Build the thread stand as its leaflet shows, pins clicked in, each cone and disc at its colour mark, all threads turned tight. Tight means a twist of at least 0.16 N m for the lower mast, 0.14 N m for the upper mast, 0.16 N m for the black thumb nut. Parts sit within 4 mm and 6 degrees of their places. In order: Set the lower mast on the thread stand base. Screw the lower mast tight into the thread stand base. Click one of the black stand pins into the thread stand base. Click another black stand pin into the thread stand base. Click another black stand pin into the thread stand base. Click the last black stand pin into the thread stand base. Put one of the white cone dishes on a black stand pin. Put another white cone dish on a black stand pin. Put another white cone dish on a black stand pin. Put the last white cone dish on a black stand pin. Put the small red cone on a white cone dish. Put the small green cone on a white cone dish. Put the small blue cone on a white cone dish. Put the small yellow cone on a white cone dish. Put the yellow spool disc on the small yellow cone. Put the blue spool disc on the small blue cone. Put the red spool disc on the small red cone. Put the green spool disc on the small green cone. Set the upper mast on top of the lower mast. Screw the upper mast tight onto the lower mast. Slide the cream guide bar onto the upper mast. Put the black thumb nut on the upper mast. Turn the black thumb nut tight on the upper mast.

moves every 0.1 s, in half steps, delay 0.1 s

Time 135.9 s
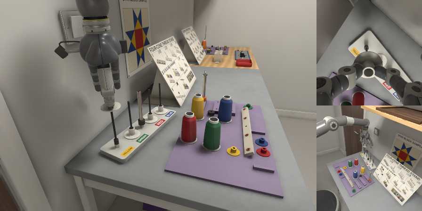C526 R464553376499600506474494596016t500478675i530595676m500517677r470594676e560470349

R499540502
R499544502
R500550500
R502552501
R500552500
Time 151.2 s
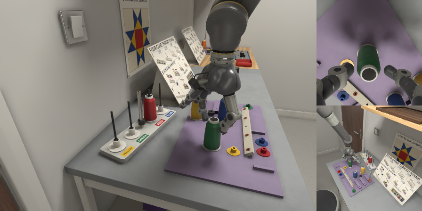C526 R539573375498600503452496588056t500459676i530618663m500539679r470620661e595425354

R500462500i500505496r500504496
R500468500i500504496m500502499e523486501
R500476500e518490503
R499484502i500503497r500501499e509494499
R498492499i500505496
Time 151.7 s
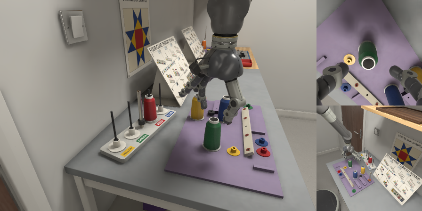C526 R539564376498600504452496588071t500452676i530621660m500546678r470624657e601420353

hold
Ri500503497
hold
R502502501t500503500m500497500
R502516501t500505500m500495500
R500532500
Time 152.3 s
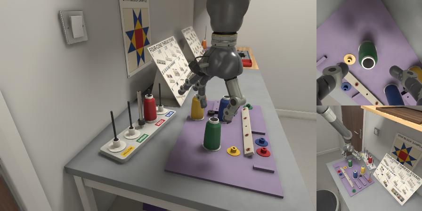C526 R539564375498600503452496588071t500452676i530625657m500546678r470624657e601420352

R498544499t500505500m500495500
R501550498t500505500m500495500
R503548499t500505500m500495500
R500544500t500506500m500495500
R500534500t500506500m500495500
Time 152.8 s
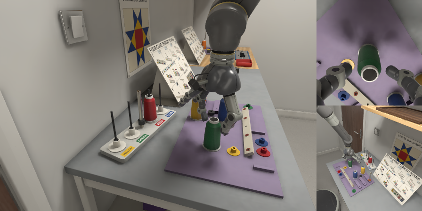C526 R539576375499600503452496588057t500458676i530625657m500539678r470624657e594426355

R500524500t500506500m500495500
R500512500t500506499m500495500
Rt500506499m500495500
Rt500506500m500495500
Rt500501500m500499500
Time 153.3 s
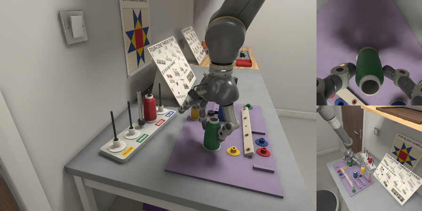C526 R539581375498600503452496588043t500466676i530625657m500532678r470624657e590429356

Rt500504499i500498502m500493498r500498502
Rt500509497i500493506m500485495r500494505
R500498500t500514496m500479493r500493506
R497480501i500492506r500492506
R490458502t500514496i500492506m500480494r500492506
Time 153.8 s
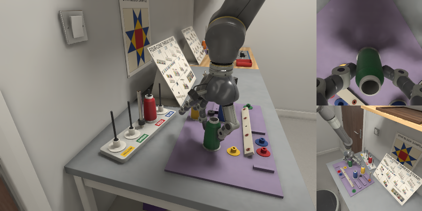C526 R539581375498600503452496588039t500468676i530620661m500530677r470620661e590429356

R470438509i500492506r500492506
R446428514500498500500i500492505r500492505
R429424520i500492505r500492505
R419428522500498500500i500492505r500492505
R412432524500498500500i500492505r500492505
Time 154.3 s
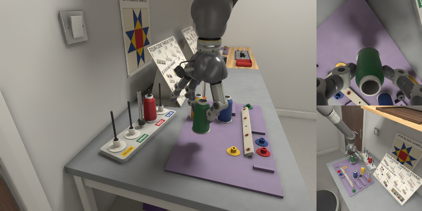C526 R528565378498600504451496587039t500468676i530608669m500530677r470608669e595425354

R407438524500496500500i500492505r500492505
R405444525i500493503r500492504
R403450524500498500500
R400456527500498500500
R400462527i500497501r500498501
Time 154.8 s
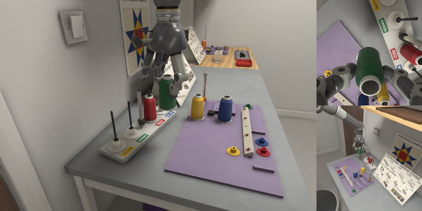C526 R502548385498600503449496586038t500468676i530597675m500530677r470597675e586432355

R407472524499498502500
R417482522501498503500
R431492521
R446506514501498503500
R466512509
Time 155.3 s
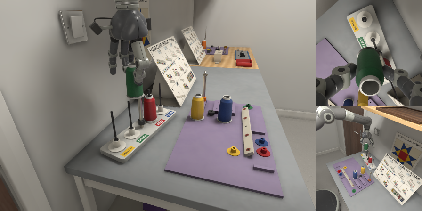C526 R479541391499600503448497585038t500468676i530594676m500530677r470595676e571452358

R485506505
hold
hold
hold
R500514500
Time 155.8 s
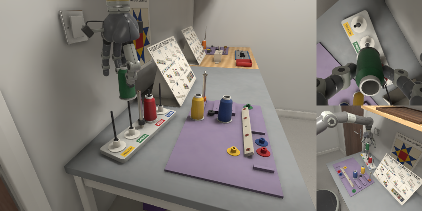C526 R474543392498600503447496585038t500468676i530594676m500530677r470595676e568458359

R500530500
R500540500
R498544499
R501548498
R501548498
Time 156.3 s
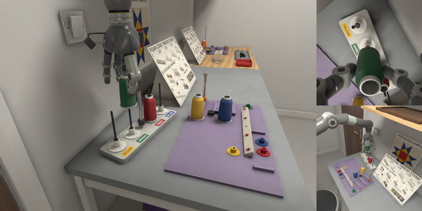C526 R474551392498600503447496585038t500468676i530594676m500530677r470595676e567460360

R500550500
R500552500
R500552500
R500550500
R500544500
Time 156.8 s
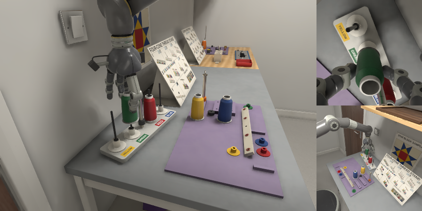C526 R474566392498600503447496585038t500468676i530594676m500530677r470595676e565466360

R502540501e495520511
R500534500
R500528500
R500520500
R500510500
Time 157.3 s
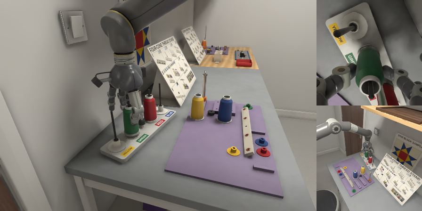C526 R474576392498600503447496585038t500468676i530594676m500530677r470595676e563471362

R502504501
hold
hold
R500500500t500510497m500485496
Rt500503499m500495499
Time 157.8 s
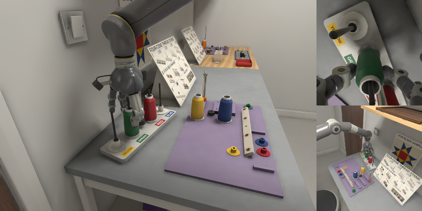C526 R474578392498600503447496585038t500468676i530594676m500530677r470595676e563472362

Rt500499500m500501500
R500496500t500498500m500502500
R500476500t500497500m500503500
R499450502t500496500m500504500
R504418506t500487500i500514493m500512500r500514492
